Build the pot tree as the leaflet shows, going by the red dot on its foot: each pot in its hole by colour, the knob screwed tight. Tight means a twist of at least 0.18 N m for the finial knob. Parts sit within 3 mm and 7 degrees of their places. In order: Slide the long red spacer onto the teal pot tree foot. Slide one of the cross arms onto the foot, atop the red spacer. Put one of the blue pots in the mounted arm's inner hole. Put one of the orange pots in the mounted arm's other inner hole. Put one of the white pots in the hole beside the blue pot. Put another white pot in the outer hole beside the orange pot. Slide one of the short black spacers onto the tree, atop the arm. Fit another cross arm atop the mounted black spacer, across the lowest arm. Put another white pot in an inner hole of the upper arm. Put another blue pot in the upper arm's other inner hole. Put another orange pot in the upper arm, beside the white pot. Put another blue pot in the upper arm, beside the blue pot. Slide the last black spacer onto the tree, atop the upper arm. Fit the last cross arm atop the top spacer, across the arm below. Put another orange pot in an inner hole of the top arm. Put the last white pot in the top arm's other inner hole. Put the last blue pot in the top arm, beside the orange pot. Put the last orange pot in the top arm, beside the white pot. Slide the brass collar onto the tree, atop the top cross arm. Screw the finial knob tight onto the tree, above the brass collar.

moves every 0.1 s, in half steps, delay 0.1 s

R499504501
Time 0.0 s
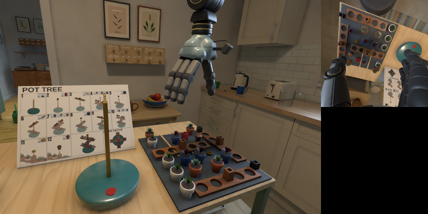C517 R530527380500600499420500440152t500408676i530590678m500590678r470590678e592393313

Ri500503499r500503499
Ri500513494r500513494
Ri500520490r500520490
Ri500528483r500528483
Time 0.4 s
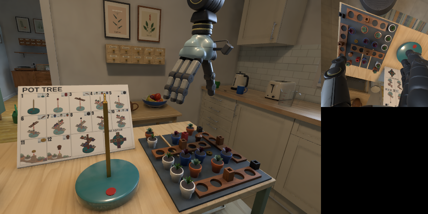C517 R530527380500600499420500440152t500408676i530601673m500590678r470601673e592393313

Ri500522485r500522485
Ri500512491r500512491
Ri500506494r500506494
hold
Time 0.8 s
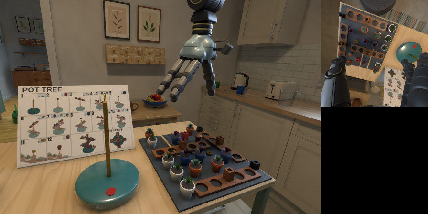C517 R530527380500600499420500440152t500407676i530622660m500590678r470622660e592393313

hold
R499488504t500504500m500497500
R499464507500502500500t500507500m500493500
R500446523503510503500t500510500m500490500
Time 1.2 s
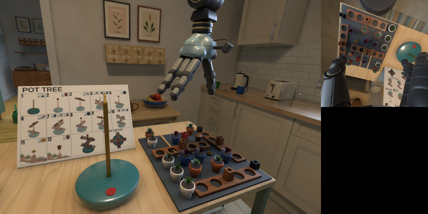C517 R530523380500600500420500441152t500411676i530619662m500587679r470619662e593392311

R503444542504520504500t500510499m500490499
R504456558507528504500t500510499m500490499
R504474561508530506500t500508500m500490500
R503490557511530506500t500507500m500489500
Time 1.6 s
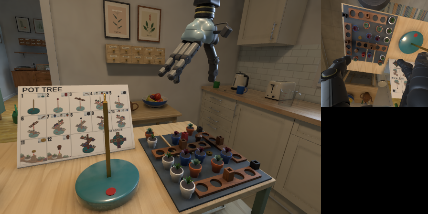C517 R531513390497600505410499456127t500423676i530619662m500573678r470619662e594391310

R501500558511532506500t500506500m500489500
R501512558513532504500t500507500m500489500
R503520557511532503500t500507500m500489500
R503524554511532503500t500508499m500488500
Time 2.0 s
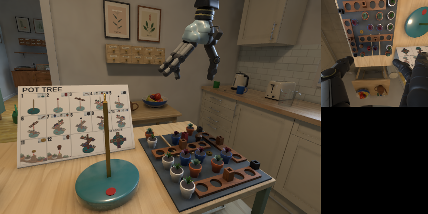C517 R532514402496599513402499478107t500430676i530619662m500560678r470619662e592393313

R503526554514532503500t500508500m500488500
R500530551513530501500t500509500m500488500
R500534548513530501500t500509500m500488500
R500540548514532500500t500509500m500488500
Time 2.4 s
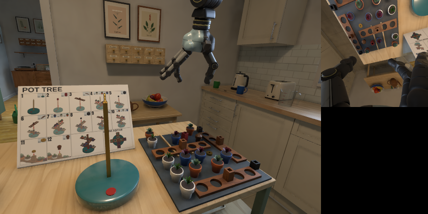C517 R533520413499598522400499501083t500439676i530619662m500546678r470619662e587396317

R501542544514532500500t500509500m500488500
R498546538513530499500t500509500m500495500
R498550535513530499500t500510500m500495500
R498554530513532496500t500511500
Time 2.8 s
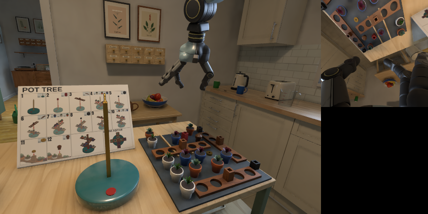C517 R534530422507595531404498527062t500451676i530619662m500536678r470619662e579400321

R497556523513532496500t500512500
R496558518513532496500t500512500
R497560514513532496500t500504499i500505496m500492498r500505496
R496562510511530494500t500513497i500502498m500477494r500502498
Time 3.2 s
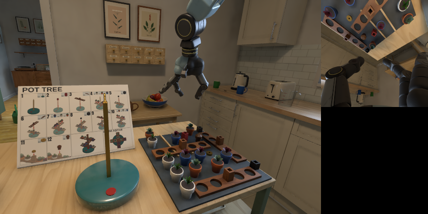C517 R534540425516592535411498546048t500461676i530619662m500533678r470619662e566407324

R496564507511530492500t500502500i500505495m500501501r500505495
R494564506511532492500t500502501i500505496m500507502r500505496
R496564504511532492500i500505496m500513503r500505496
R496568504509530492500i500505496r500505496
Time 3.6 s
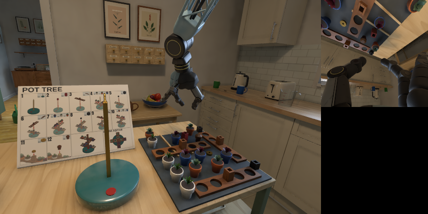C517 R534552426529588537424498565044t500464676i530621660m500531678r470621660e550417325

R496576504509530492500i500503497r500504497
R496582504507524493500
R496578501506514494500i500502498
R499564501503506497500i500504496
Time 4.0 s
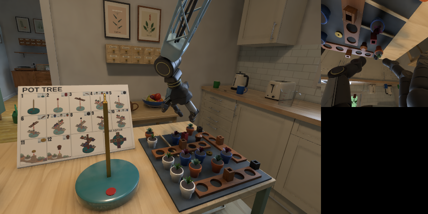C517 R534568426539585535437498577046t500464676i530621660m500533678r470624657e537430328

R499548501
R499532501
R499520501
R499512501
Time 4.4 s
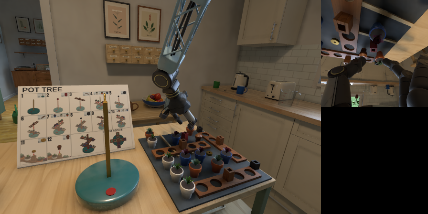C517 R534575426540585535437497578046t500464676i530622659m500533678r470625657e534435330

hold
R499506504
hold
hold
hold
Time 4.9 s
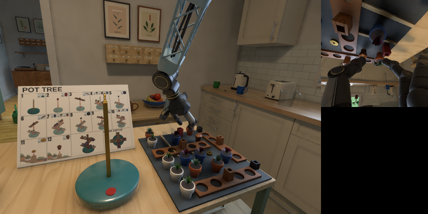C517 R534575426540585535437497578046t500464676i530622659m500533678r470625657e534435330

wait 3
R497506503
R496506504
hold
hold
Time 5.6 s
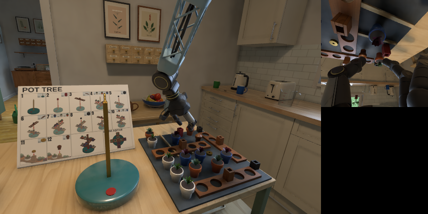C517 R534576426540585535437497578046t500464676i530622659m500533678r470625657e534435330

hold
R499480504
R496458513499504499500
R488450540499510499500
R478466564499516499500
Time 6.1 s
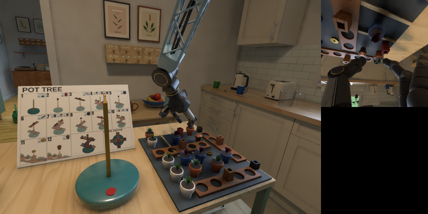C517 R533570428541585534439498579046t500464676i530622659m500533678r470625657e536433331

R478504561499516499500
R486536542499510499500
R493546521500504500500
R496540510
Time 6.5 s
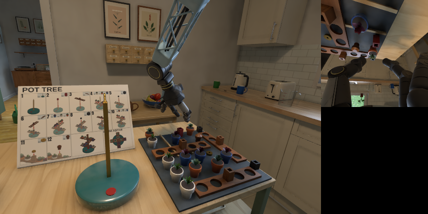C517 R530571438544585529446499584046t500464676i530622659m500533678r470625657e535443338

R499528504
R499516501
R499510501
hold
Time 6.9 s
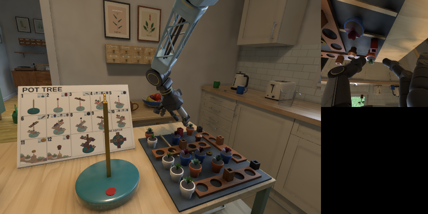C517 R530575438544585529446499584046t500464676i530622659m500533678r470625657e534445339

hold
hold
R499528501t500504500i500503497m500496500
R500550500t500506500m500495500
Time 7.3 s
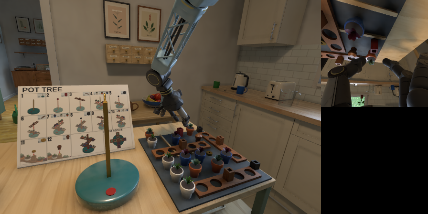C517 R530577438544585529446499584045t500465676i530622659m500533678r470625657e534446339

R500560500m500495500
R499548501t500506500i500503497m500495500
R499534501t500506500m500495500
R496520504t500506500m500495500
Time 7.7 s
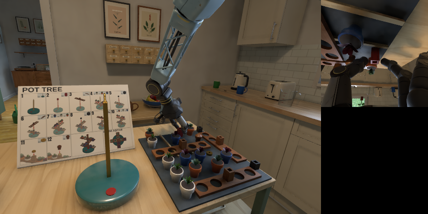C517 R530587438544585529446499584032t500472676i530621660m500526678r470625657e531452341

R497512503t500506500m500495500
Rt500506500m500495500
Rt500506500m500495500
Rt500501500m500499500
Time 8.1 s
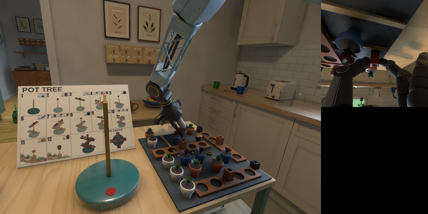C517 R530588438544585529446499584021t500477676i530621661m500522678r470625657e531453341

R497500503t500504498i500503497m500494498r500498501
R496498501t500507497i500499500m500488496r500493506
R492488500t500510496i500496504m500484494r500493506
R486476494i500494505r500492506
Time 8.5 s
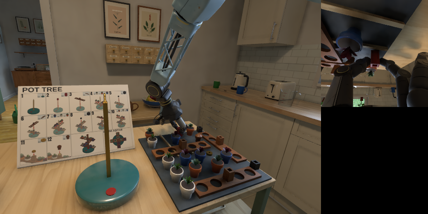C517 R530586437544585529446499584019t500479676i530617664m500521678r470620661e531452341

R476454487t500510496i500494504r500492506
R466438477t500510497i500494504r500492506e513428456
R456426462500500500500i500495504r500492505
R451424447i500493504r500492505
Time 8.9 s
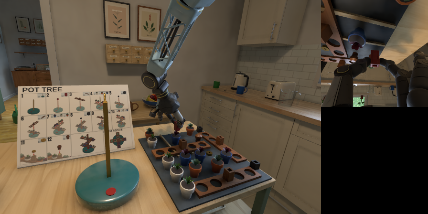C517 R523574432544585530446498584019t500479676i530610669m500521678r470610668e532443335

R444424438500502500500r500492505
R444428432r500492505
R447430432499504499500i500495503r500492504
R447430432499506499500i500495503r500493503
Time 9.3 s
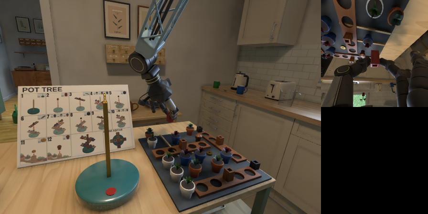C517 R511555416544585530447497585019t500479676i530602673m500521678r470599674e531431323

R447428432499508499500r500495502
R448426433499508499500i500498501r500496502
R449426435499506499500
R451424436499506499500
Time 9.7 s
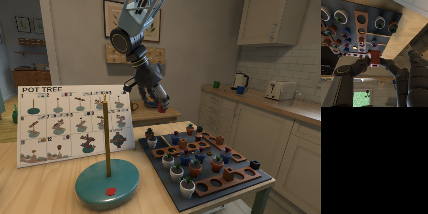C517 R500539402545585528451497587019t500479676i530599675m500521678r470595676e531423312

R449424438499506499500
R449424438499506499500
R448424436499508499500
R449424435499508499500
